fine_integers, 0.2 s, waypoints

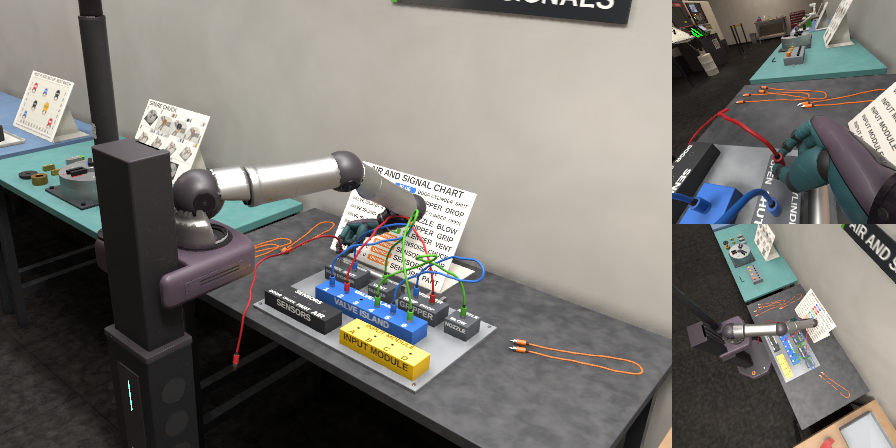R 538 -13 898, -72 8 -69, 11 99 0, 2, tips 16 36 124, 17 60 125, 6 45 62, -10 44 55, -22 42 51. Base. Camera -746 -1130 1726, 68 61 -40, 67 -74 2
53794,-1272,89753,-1342,-23344,-554,187,1567,3554,12400,1696,5978,12528,601,4504,6222,-994,4370,5545,-2188,4172,5069,0,0,0

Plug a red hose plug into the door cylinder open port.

53685,-1305,89281,-1343,-23333,-544,0,1767,5106,11885,1873,4477,11950,596,4501,6230,-1005,4393,5507,-2128,4126,5100,1,22,-1
